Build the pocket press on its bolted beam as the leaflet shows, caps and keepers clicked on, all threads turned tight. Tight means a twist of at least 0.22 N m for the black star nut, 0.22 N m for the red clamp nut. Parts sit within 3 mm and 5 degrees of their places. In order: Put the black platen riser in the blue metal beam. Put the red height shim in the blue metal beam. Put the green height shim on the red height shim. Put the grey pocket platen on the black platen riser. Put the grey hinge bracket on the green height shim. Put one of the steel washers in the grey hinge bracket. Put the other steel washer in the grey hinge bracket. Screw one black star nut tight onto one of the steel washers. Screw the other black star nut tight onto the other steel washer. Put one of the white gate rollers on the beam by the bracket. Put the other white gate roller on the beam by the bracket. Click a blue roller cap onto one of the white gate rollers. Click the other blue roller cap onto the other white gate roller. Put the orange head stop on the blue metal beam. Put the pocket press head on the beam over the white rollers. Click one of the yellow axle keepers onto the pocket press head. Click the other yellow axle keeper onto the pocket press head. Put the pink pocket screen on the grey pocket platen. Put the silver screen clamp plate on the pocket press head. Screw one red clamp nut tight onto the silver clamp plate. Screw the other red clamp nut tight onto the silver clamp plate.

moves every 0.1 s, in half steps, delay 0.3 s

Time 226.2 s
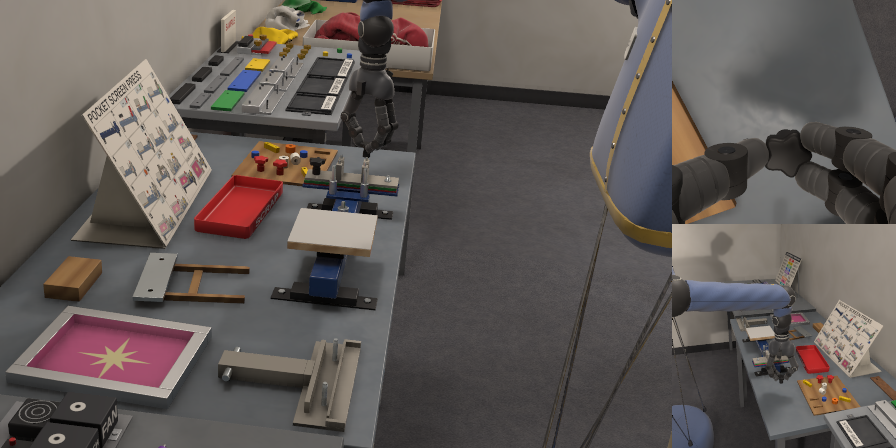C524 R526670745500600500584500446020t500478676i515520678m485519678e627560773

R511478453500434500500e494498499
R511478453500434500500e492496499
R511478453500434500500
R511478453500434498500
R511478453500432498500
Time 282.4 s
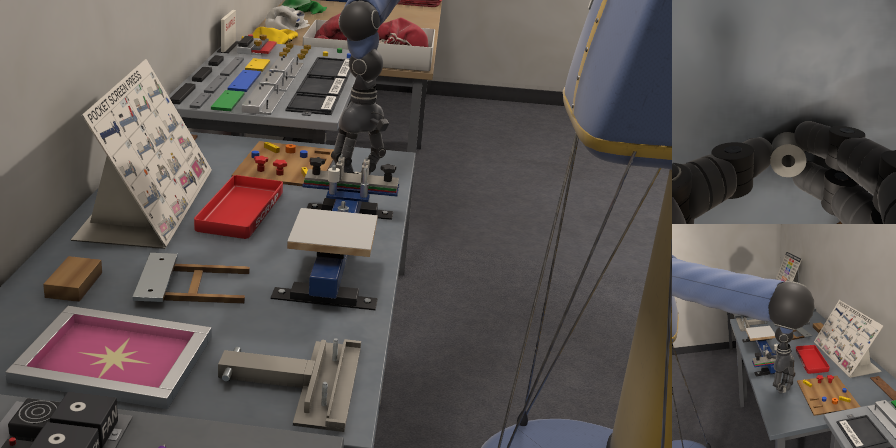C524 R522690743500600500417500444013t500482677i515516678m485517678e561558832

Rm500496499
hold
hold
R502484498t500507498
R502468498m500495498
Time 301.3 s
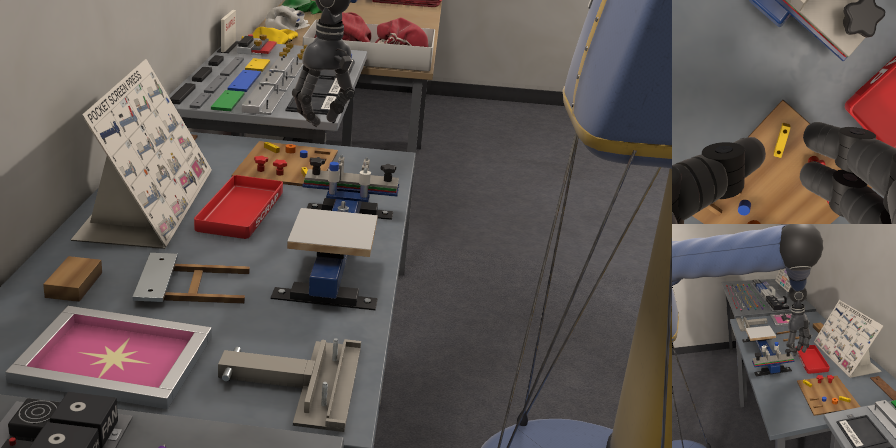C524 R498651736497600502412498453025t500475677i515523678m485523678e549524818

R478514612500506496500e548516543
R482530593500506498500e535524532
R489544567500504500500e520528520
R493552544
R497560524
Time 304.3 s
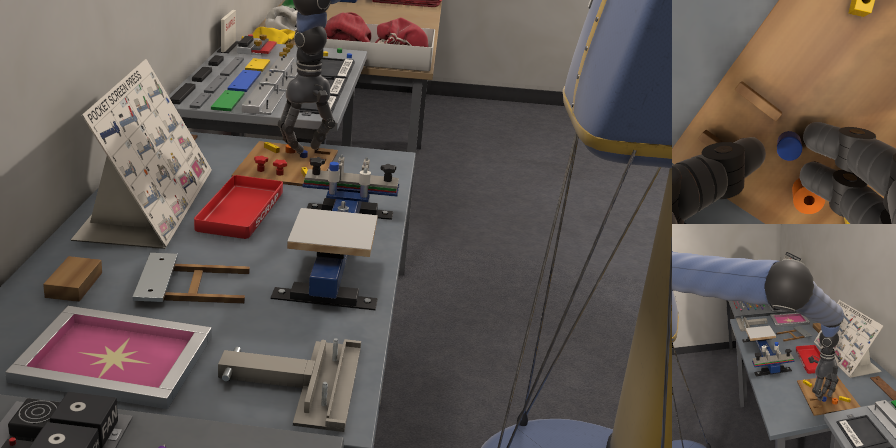C524 R490686778500600500409500459025t500475677i515523678m485523678e564544835

hold
Rt500505500i500496500m500495500
hold
Rt500505500i500496500m500495500
Rt500505500i500496500m500495500
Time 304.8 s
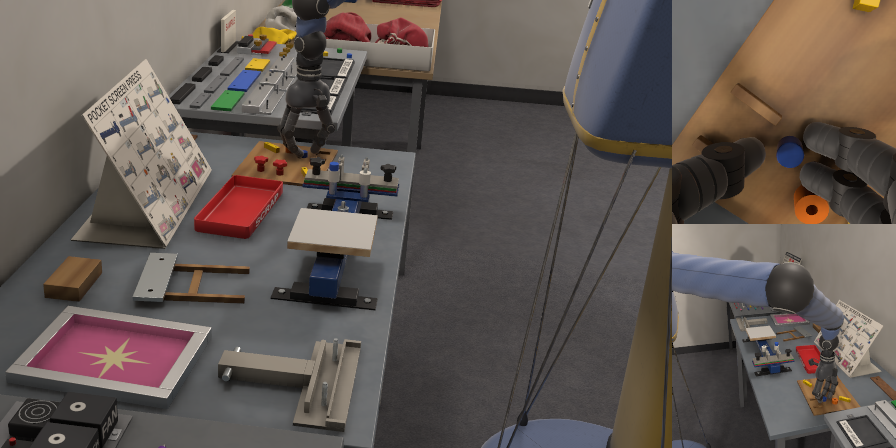C524 R490688778500600500408500460025t500475677i515523678m485523678e564546834

Rt500505500i500496500m500495500
Rt500505500i500496500m500495500
Rt500502500i500496500m500498500
Rt500499500i500496501m500500499
Ri500496500
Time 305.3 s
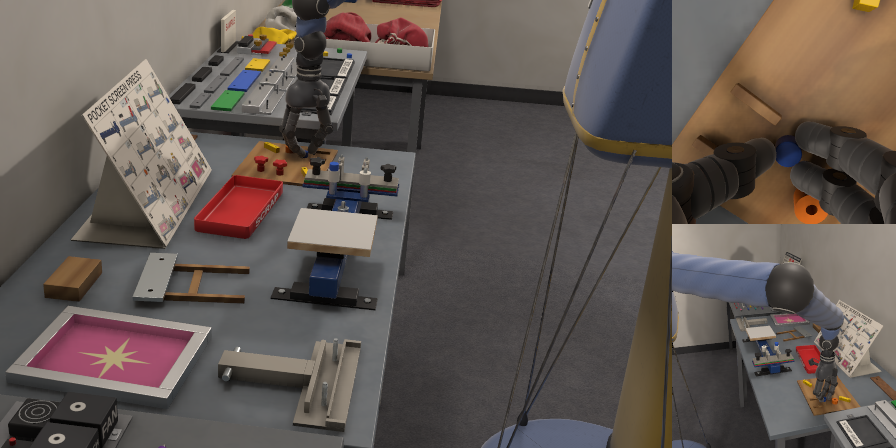C524 R490688778500600500408500460010t500483677i515516678m485515678e564546834

Ri500495500
Rt500505498i500499499m500497499
Rt500507498i500499499m500496500
Rt500505498i500500499m500497500
Rt500504499
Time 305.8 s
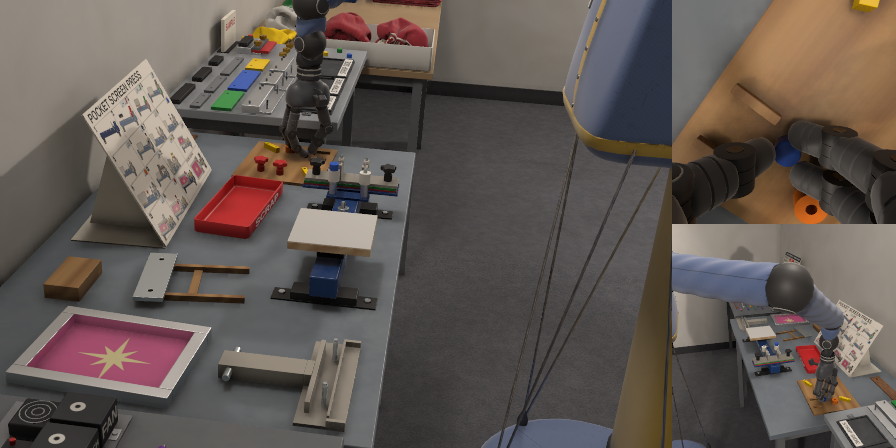C524 R490688778500600500408500460009t500482677i515512678m485515678e564546834

Ri500497499m500497499
hold
hold
R500484498e500490500
R502466498e504480502
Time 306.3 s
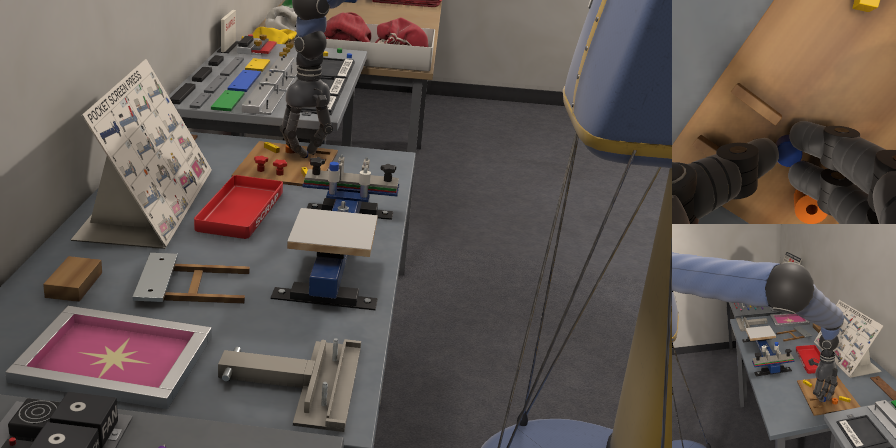C524 R490688778500600500408500460007t500485677i515513678m485514678e564546834

R505438492e506470503
R508418481
R517410456500498500500t500505498m500496498
R526414428500496498500i500497499m500495498
R535436403502494498500t500506498i500496499e475466475
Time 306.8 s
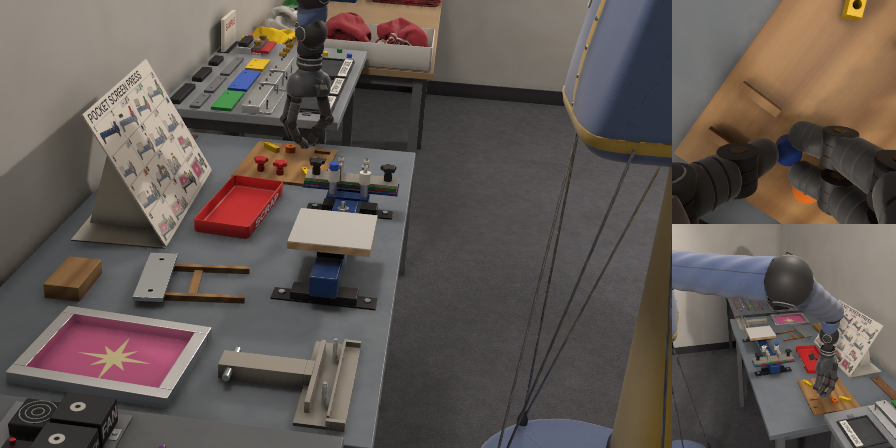C524 R490679777500600500408500460007t500485677i515513678m485514678e565541835

R540460388502494498500e461480466
R545474378500494498500e454488459
R546476376500494498500i500496498e449490452
R545478378e447494450
R545480378500496500500t500504499i500497499e444496442
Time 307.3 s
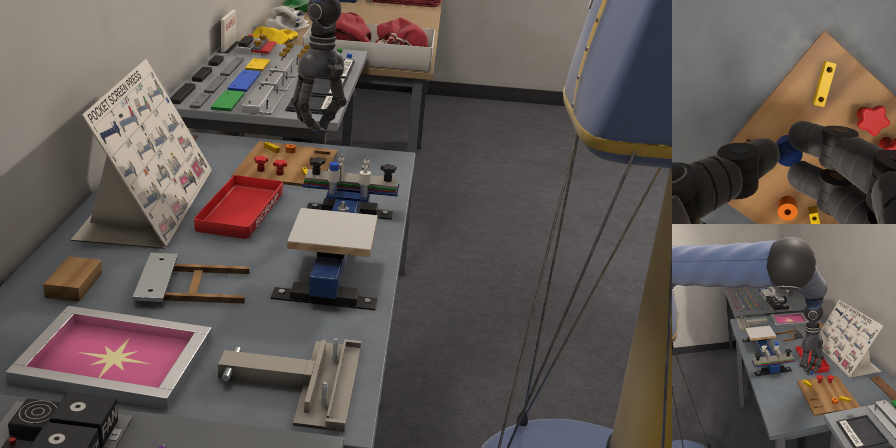C524 R498663755500600501410500456005t500485677i515512678m485514678e561532831

R545478378498494500500i500498500m500496499e444492438
R547480378498494498500i500499500e443494432
R545478378500494498500i500498499e441492427
R545478378500494500500e442494421
R543478382500494500500e445494418
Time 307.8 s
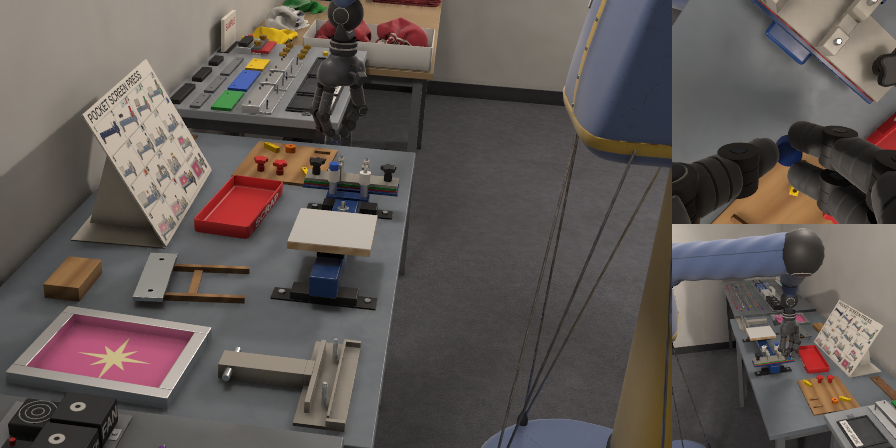C524 R509658724500600501412500452006t500485677i515512678m485514678e547529816

R542480388e449496416
R536486405500496498500e458498427
R530490425e468500440
R519502454498498500500
R511514475498498500500
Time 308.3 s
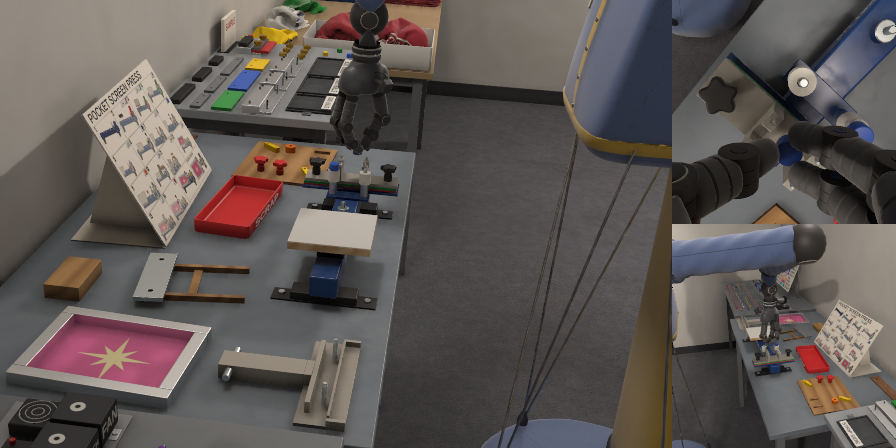C524 R520653694500600501415500448006t500485677i515512678m485514678e531526793

hold
R502504496
hold
hold
hold
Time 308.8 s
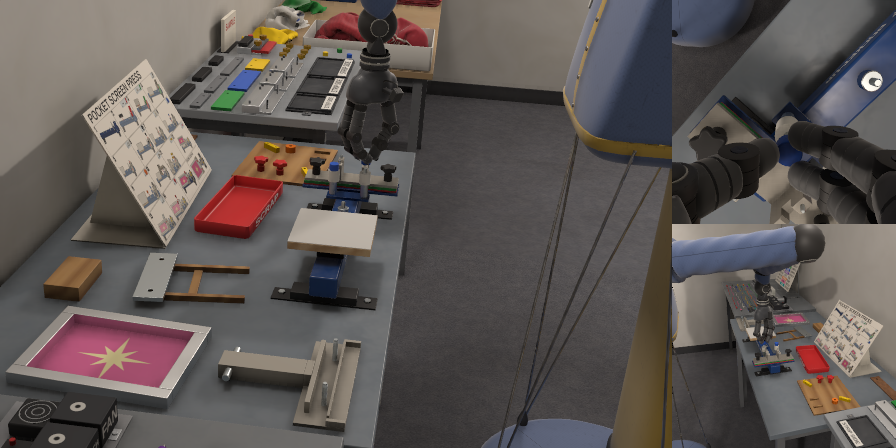C524 R523655685500600501416501446006t500485677i515512678m485514678e525528783

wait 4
R500506498498500498500
R500512500496500498500
R500514500
R500512500498500500500
R502512498
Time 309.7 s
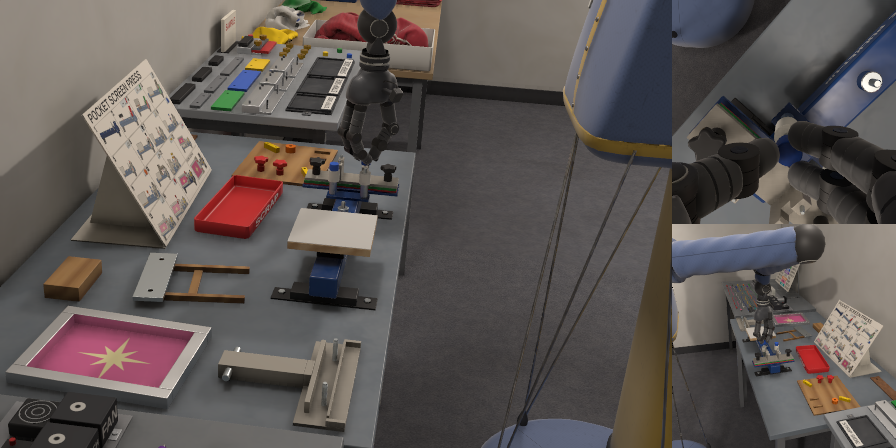C524 R523655685501600500416501446006t500485677i515512678m485514678e525528783

R502512498i500499500
Rt500504498i500497499
hold
Rt500505498m500497499
Ri500497499
